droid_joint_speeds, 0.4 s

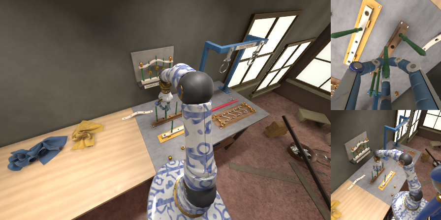R joints 3 26 4 92 -3 62 -10, 544 -4 178, 1 -1 -100, 98 20 0, 10, tips 0 -13 146, 11 7 146, -11 6 146. Torso joints 503. Base. Camera 18 131 728, 67 -17 -72, -24 -97 0

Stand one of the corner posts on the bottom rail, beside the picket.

[-0.07, -0.51, 0.04, 0.79, 0.02, -0.28, 0.12, 1.00, 0.000, 0.000, 0.000, 0.000, 0.000, 0.000, 0.000, 0.000, 0.000, 0.000, 0.000, 0.000, 0.000]
